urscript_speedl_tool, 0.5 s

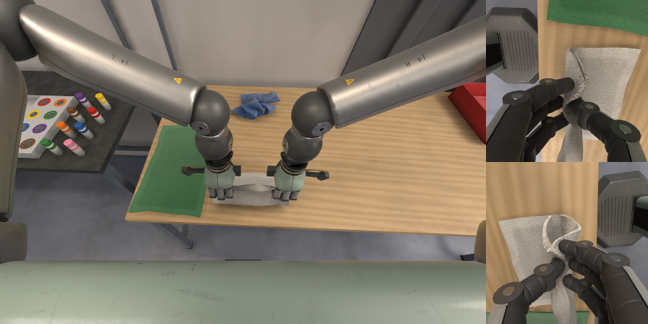R 117 550 248, -1 100 0, -4 0 -100, 3, tips 0 -11 145, 23 0 145, 0 9 147, -23 1 146. L -59 550 252, 0 100 0, 5 0 100, 3, tips 0 10 144, 23 -2 145, 0 -11 147, -23 -1 146. Base. Head 0 57. Camera 1499, 0 84 54, 100 0 0

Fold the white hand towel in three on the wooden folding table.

speedl(in_tool([0.000, 0.000, 0.000, 0.00, 0.00, 0.00]), a=5) # right
rq_move(255) # right
set_thumb([0.000, 0.000, 0.000]) # right
set_index([0.000, 0.000, 0.000]) # right
set_middle([0.000, 0.000, 0.000]) # right
set_ring([0.000, 0.000, 0.000]) # right
speedl(in_tool([0.000, 0.000, 0.000, 0.00, 0.00, 0.00]), a=5) # left
rq_move(255) # left
set_thumb([0.000, 0.000, 0.000]) # left
set_index([0.000, 0.000, 0.000]) # left
set_middle([0.000, 0.000, 0.000]) # left
set_ring([0.000, 0.000, 0.000]) # left
set_base([0.000, 0.000, 0.000])
set_head([0.00, 0.00])
